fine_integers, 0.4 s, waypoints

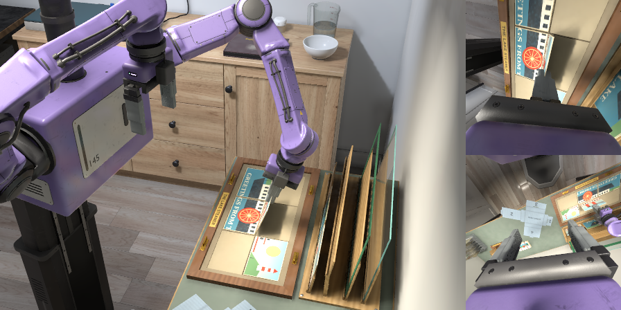R 290 -45 504, 0 0 -100, 0 100 0, 94. L 403 288 84, -30 -6 -95, 93 20 -31, 1. Base. Camera 837 -778 1068, -37 72 -59, 89 45 -1
29044,-4453,50387,-7,-31415,-6,9400,40295,28771,8364,-18399,-22690,3564,84,0,0,0

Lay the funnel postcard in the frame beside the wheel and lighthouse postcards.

29036,-4439,50398,-8,-31416,-5,9400,40156,28629,7564,-18350,-22773,3709,3584,-14,0,5
